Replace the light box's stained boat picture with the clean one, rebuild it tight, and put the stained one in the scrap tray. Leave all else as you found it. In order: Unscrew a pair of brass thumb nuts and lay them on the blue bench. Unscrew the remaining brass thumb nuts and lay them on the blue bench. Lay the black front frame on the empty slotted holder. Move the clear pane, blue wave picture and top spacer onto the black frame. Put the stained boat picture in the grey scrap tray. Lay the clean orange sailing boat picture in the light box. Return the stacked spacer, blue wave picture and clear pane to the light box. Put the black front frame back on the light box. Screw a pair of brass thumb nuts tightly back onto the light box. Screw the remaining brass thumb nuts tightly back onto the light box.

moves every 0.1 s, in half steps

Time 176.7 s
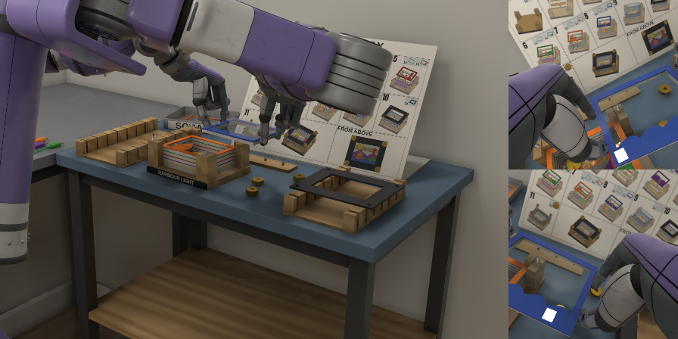C519 R511595574480597516558498582018t515524624i514570625m506543574r490540566e536544474 L483595596521597486438502421018t515476624i515430626m506456574r490460566e384561580

R403512550t503500501e467528575 L412512546
R404514549e462528575 L415512545
R416512544 L428510539t503500500i501500500
R436508532 L447508526
R458504519t501500500 L469506515t503499500
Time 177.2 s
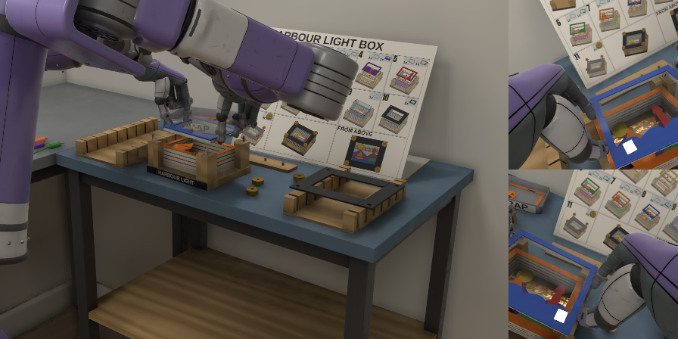C519 R492598584480597516558499582018t516524625i515570625m506543574r490540566e528550490 L463598606521597486438502422018t515477624i515431625m506456574r490460566e364556580

R477502508
Rt501500499 L501500498
R494500503
hold
R494502503i500499500 L503504495i500499500
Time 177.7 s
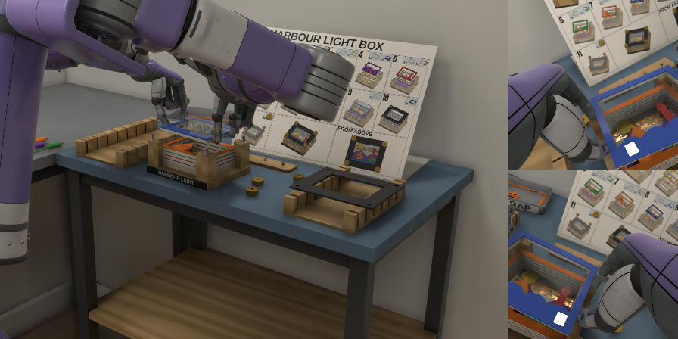C519 R491599584481597516558498581018t516524624i515570625m506543574r490540566e526551492 L463598607521597486438502422018t515477624i515431625m506456574r490460566e363555579

R495510502t500499500 L501512494t503499500
R495518502500496500500 L502518492500498500500i500499499
R495522502500494500500 L502522492
R495522502 L502522492498498499500
R495518502 L503518495t502499500i500498500
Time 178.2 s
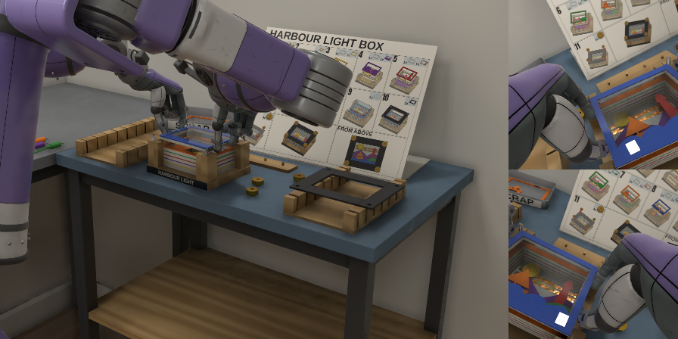C519 R491603584480597515556498583018t515524624i515570625m506543574r490540566e526553491 L462603606521597485439501421018t515476624i515430624m506456574r490460566e362557578

R495516502 L504516497t501499500i500499501m500500499r500500499
R495514502i501498500 L504514497
R497512501t501498501i501501500 L502510496
R501506498t501497501 L498506499t501500500i500499500
R503502495i501502500 L496502503t501502500i500499500m500500501r500500501
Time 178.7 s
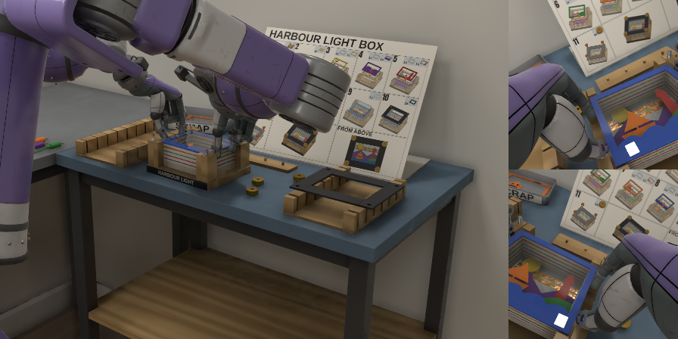C519 R491606584480597515556498583020t516521625i515570625m506543574r490540566e525554491 L462606606521597485439501421018t514476624i515430625m506456573r490460565e362558577

R506500494t500499500i501502500 L493500505i500499500
R507500495 L493500505
Ri500501500 Li500499500
Ri499500500
hold
Rt499499499
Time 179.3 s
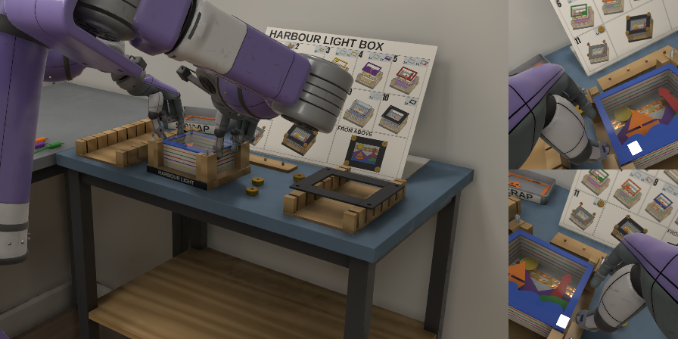C519 R492606583480597515556498583021t516522625i515572625m506543574r490540566e526554489 L461606607521597485439501421020t515478624i515428625m506456574r490460566e361558577

R500498500 L500496500
R500490500e505490503 L500490500
R500480500t499499500e508484502 L500480500
R500468500t500500501 L500470500
R513460493t500496501i500505500 L513460493t500505500i500495500
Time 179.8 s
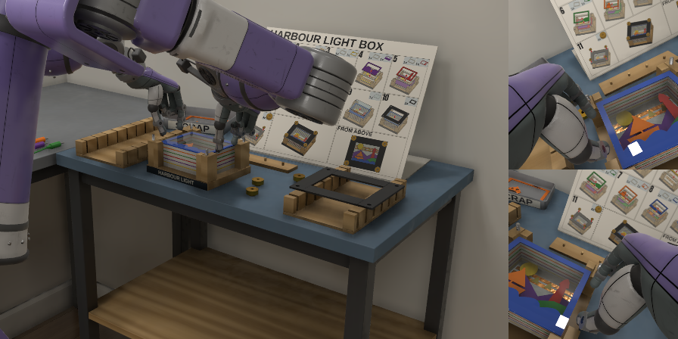C519 R492601583480597515556498583022t515521624i515572625m506543574r490540566e527552490 L461601607521597485439501421021t515478624i515428625m506456574r490460566e361557578

R537456481 L533456481
R569456464 L561456467e553502515
R594458450 L582458455t500502500e577508516
R611460441499498502500 L596460447e595512512
R614464438 L598466443500498500500e604512505
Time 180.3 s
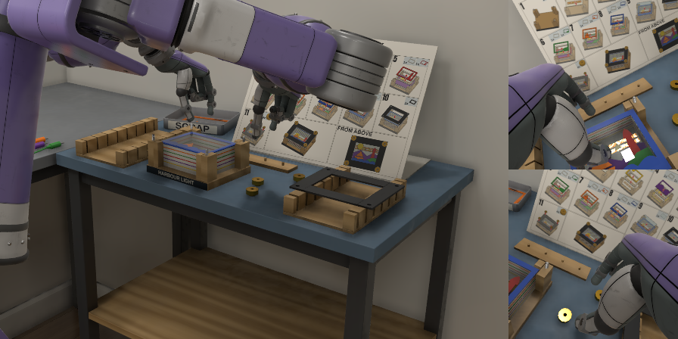C519 R514590571480597515555499583028t515517625i515577625m506543574r490540566e536543475 L480590596521597485439501421028t515483624i515423625m506456574r490460566e377558581

R614472438 L599472446e606508497
R613488440 L600488444e605508490
R613506440 L600506444
R613524440 L599526446
R612540439 L596540447
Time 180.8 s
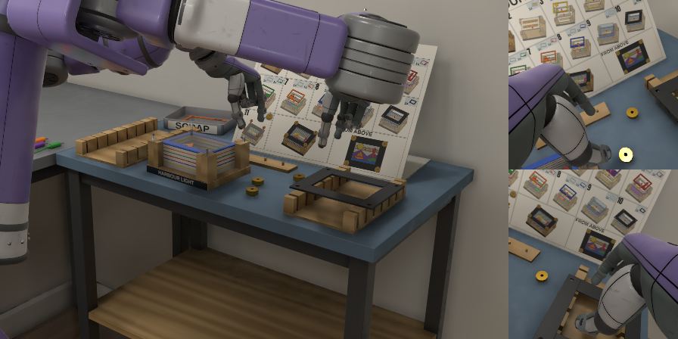C519 R544591555479597515555499583028t515517625i515577625m506543574r490540566e540535454 L506591581521597485440501420028t515483624i515423625m506456574r490460566e404561577

R606550441e498492461 L592550449
R602554445500498500500 L587554451
R600552449 L583554454501498498500e576504450
R579544458 L568544461e561500458
R555530468501500498500 L549530472
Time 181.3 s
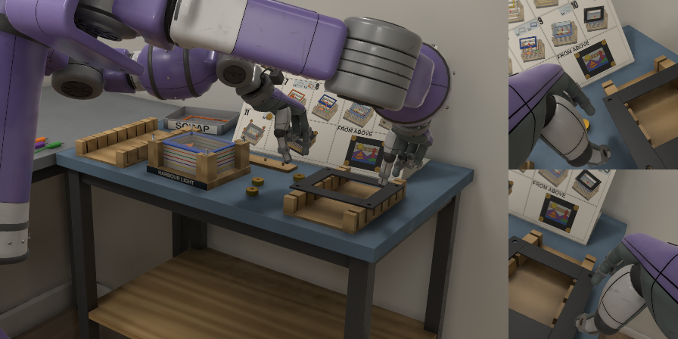C519 R568603542479597515554499584028t515517625i515577625m506543574r490540566e539535448 L527603569522597486440501420028t515483624i515423625m506456574r490460566e425563564

R528516485 L524516488
L509506496
hold
hold
L499500502
hold
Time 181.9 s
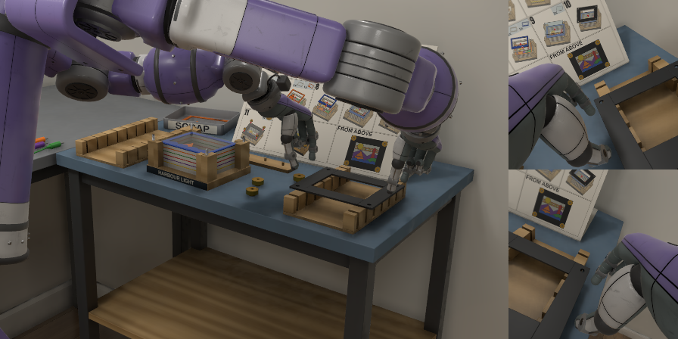C519 R570605540479597515554498584028t515517625i515577625m506543574r490540566e539536448 L529605568522597486440502420028t515483624i515423625m506456574r490460566e428563562

R500500500
L499500502
hold
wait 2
R497508501t500497500i500502500 L500506500t500503500i500498500
R497516501 L501516503
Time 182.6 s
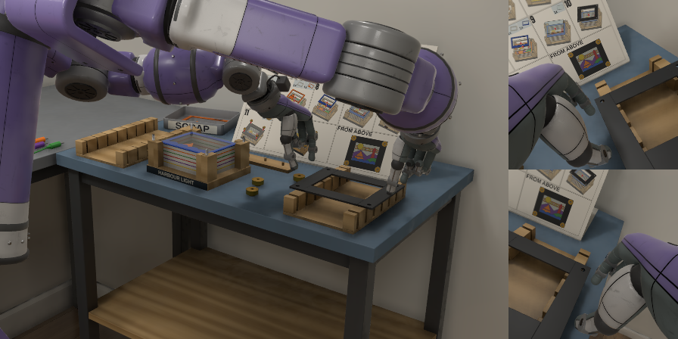C519 R570606541479597515554498584030t515516625i515578625m506543574r490540566e539536448 L529606568522597486440502420030t515484624i515422625m506456574r490460566e427563562

R496524503i500502500 L502524501i500498500
R498528504 L502528501
R499530502 L502528501
R500524500 L502524501
R496512503 L504514497e504498500
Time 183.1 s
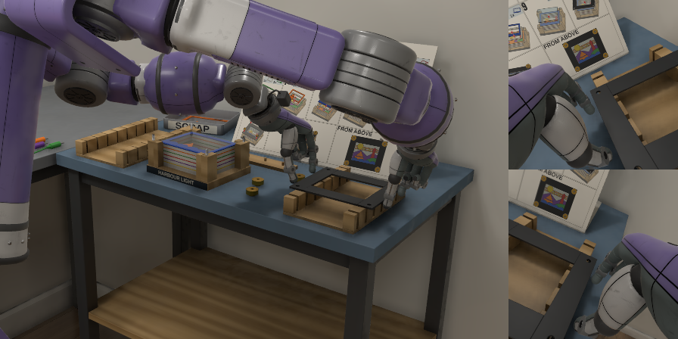C519 R570612541479597515554498584032t515515625i515579625m506543574r490540566e538540450 L529612569522597486440502420032t515486624i515421625m506456574r490460566e428565560

R493504505 L506504494e507490504
R490500506 L508500493e510486503
R492498507 L507498495e510488503
R494494503 L506492497e507490504
R495484504 L505482496e504492505
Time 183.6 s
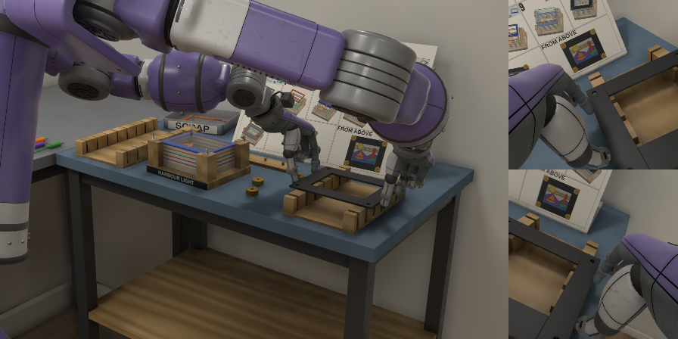C519 R568612542480597515555499584032t514515625i514579625m506543574r490540566e538540450 L531612568522597486441502419032t514486624i514421625m506456574r490460566e429562561

R496466503 L503466495e502490508
R493456505 L499456497
R474452515t502500499 L482452509500502500500t502500501i502500501
R452460527i502500500 L459458521
R429466539500500500500 L437466533t502500500
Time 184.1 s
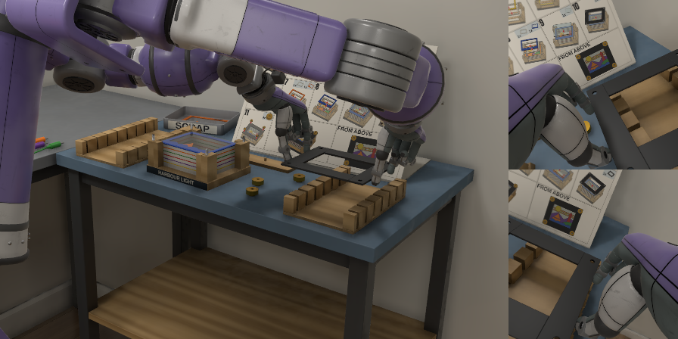C519 R563601545480597515555498584032t514515624i514579625m506543574r490540566e539536448 L525601571522597487441502419032t515486625i514420626m506456574r490460566e425560566

R413472544t502499500 L424472541i502500500e426500549
R408474549e504498522 L420476544498504499500e420502544
R408476549501500503500 L419474545i502500500e419504534
R407478548i502500501 L418478545500504500500e416500530
R404482549500500500500t502500501 L415482545e414492529
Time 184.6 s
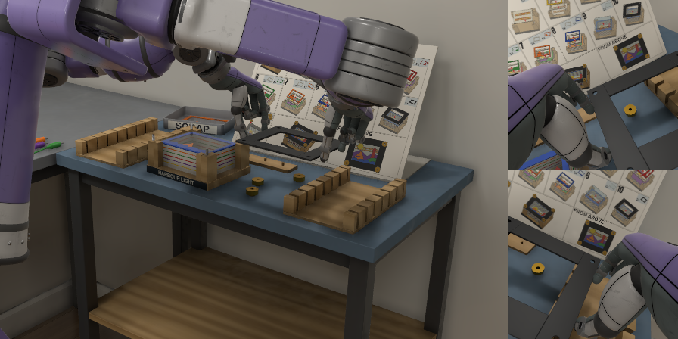C519 R540596557480597515556499583033t515514624i515580625m506543574r490540566e539536454 L503595584522597486440502420032t515486624i515420626m506456574r490460566e404561577

R404488549500500500500 L415488545e414490525
R403492550 L416490548t502500500e412488521
R403500550 L417498546498504499500e413486515
R406502550502500501500i502499500 L418504545
R404508549 L418508545500504500500
